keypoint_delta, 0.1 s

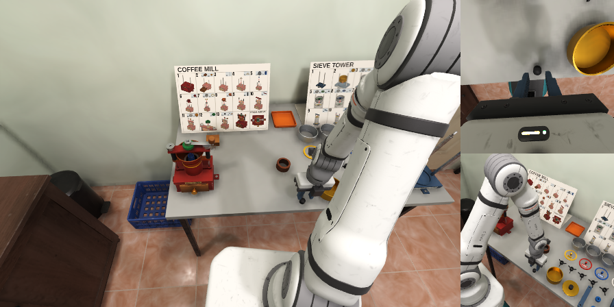R 271 681 359, 0 100 0, 100 0 6, 32. Base. Camera 731, 0 78 63, 100 0 0

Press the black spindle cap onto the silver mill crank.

R500500500501500499501500500 B500500500
